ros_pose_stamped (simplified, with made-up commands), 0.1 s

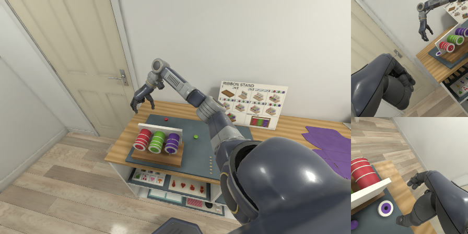R 629 -177 226, 0 0 -100, 26 97 0, 75, tips 15 2 125, 24 92 126, 7 92 125, -10 40 66, -21 39 59. L 441 343 347, 24 -35 -91, -52 74 -42, 0, tips 21 -44 80, 18 -47 124, 6 -44 74, -10 -40 66, -22 -39 60. Base. Head -33 42. Camera 110 -45 633, 62 -40 -68, -54 -84 0
right_pose: {position: {x: 0.6290, y: -0.1772, z: 0.2261}, orientation: {x: -0.130, y: -0.992, z: -0.001, w: 0.001}}
right_gripper: {position: 0.0750}
right_thumb: {thumb_x: 0.0154, thumb_y: 0.0019, thumb_z: 0.1248}
right_index: {index_x: 0.0236, index_y: 0.0919, index_z: 0.1256}
right_middle: {middle_x: 0.0066, middle_y: 0.0920, middle_z: 0.1255}
right_ring: {ring_x: -0.0100, ring_y: 0.0404, ring_z: 0.0657}
right_little: {little_x: -0.0211, little_y: 0.0388, little_z: 0.0593}
left_pose: {position: {x: 0.4410, y: 0.3431, z: 0.3471}, orientation: {x: -0.294, y: 0.931, z: -0.206, w: 0.062}}
left_gripper: {position: 0.0000}
left_thumb: {thumb_x: 0.0214, thumb_y: -0.0438, thumb_z: 0.0803}
left_index: {index_x: 0.0177, index_y: -0.0470, index_z: 0.1243}
left_middle: {middle_x: 0.0062, middle_y: -0.0436, middle_z: 0.0743}
left_ring: {ring_x: -0.0103, ring_y: -0.0401, ring_z: 0.0661}
left_little: {little_x: -0.0218, little_y: -0.0390, little_z: 0.0600}
base: {forward: 0.0000, left: 0.0000, turn_left: 0.000}
head: {pan: -0.571, tilt: 0.738}

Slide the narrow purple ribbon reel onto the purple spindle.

right_pose: {position: {x: 0.6273, y: -0.1773, z: 0.2273}, orientation: {x: -0.130, y: -0.992, z: 0.000, w: -0.001}}
right_gripper: {position: 0.0749}
right_thumb: {thumb_x: 0.0154, thumb_y: 0.0019, thumb_z: 0.1250}
right_index: {index_x: 0.0237, index_y: 0.0921, index_z: 0.1256}
right_middle: {middle_x: 0.0066, middle_y: 0.0925, middle_z: 0.1255}
right_ring: {ring_x: -0.0101, ring_y: 0.0405, ring_z: 0.0657}
right_little: {little_x: -0.0216, little_y: 0.0387, little_z: 0.0595}
left_pose: {position: {x: 0.4385, y: 0.3432, z: 0.3481}, orientation: {x: -0.293, y: 0.931, z: -0.207, w: 0.064}}
left_thumb: {thumb_x: 0.0213, thumb_y: -0.0444, thumb_z: 0.0808}
left_index: {index_x: 0.0169, index_y: -0.0480, index_z: 0.1245}
left_middle: {middle_x: 0.0060, middle_y: -0.0433, middle_z: 0.0744}
left_ring: {ring_x: -0.0103, ring_y: -0.0402, ring_z: 0.0660}
left_little: {little_x: -0.0217, little_y: -0.0390, little_z: 0.0599}
base: {forward: 0.0138, left: -0.0051, turn_left: 0.018}
